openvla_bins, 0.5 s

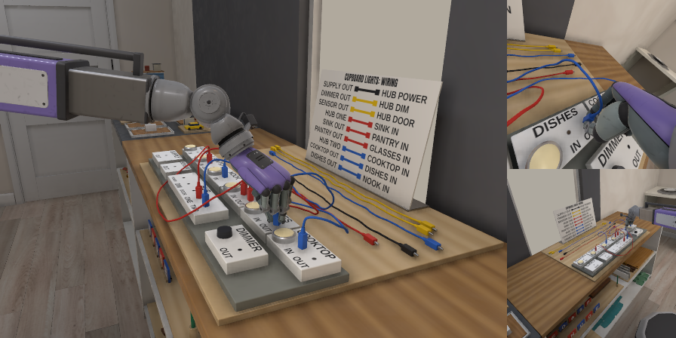R 42 86 734, 10 91 41, 79 17 -58, 0, tips 13 37 122, 16 58 121, 7 33 70, -8 29 64, -17 31 57. Base. Camera 1212, -1 -95 -30

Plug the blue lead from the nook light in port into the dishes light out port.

128 129 128 128 128 128 0 125 115 133 126 138 132 128 128 128 128 128 129 128 128 128 128 128 128
